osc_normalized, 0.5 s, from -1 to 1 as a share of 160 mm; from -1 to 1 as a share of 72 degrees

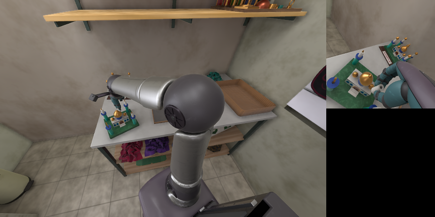R 542 129 1020, 0 0 -100, 99 14 0, 8, tips 15 36 124, 23 58 125, 6 59 125, -10 43 56, -22 42 51. Base. Camera 13 116 1466, 62 -33 -71, -47 -88 0

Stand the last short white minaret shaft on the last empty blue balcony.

[-0.113, 0.452, -0.141, -0.003, -0.002, 0.025, 1.00, -0.006, -0.003, -0.001, 0.000, 0.000, 0.000, 0.000, 0.000, 0.000, 0.000, 0.000, 0.000, 0.000, 0.000, 0.000, 0.000, 0.000, 0.000]
